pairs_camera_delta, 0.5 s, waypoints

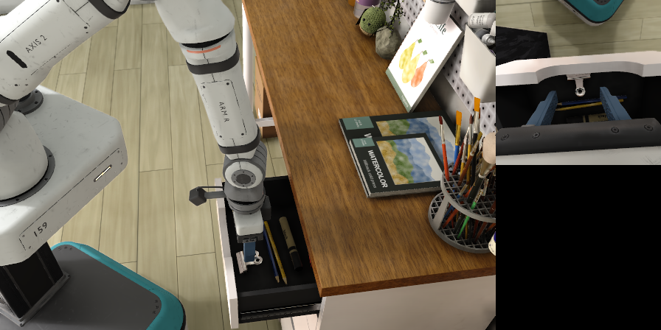R -3 151 1000, 0 70 72, -16 -71 69, 66. Camera 905, -1 -70 -72

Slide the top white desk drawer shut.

position x=-65 y=-21 z=-24 rotation rx=-0.5 ry=+2.4 rz=-2.3
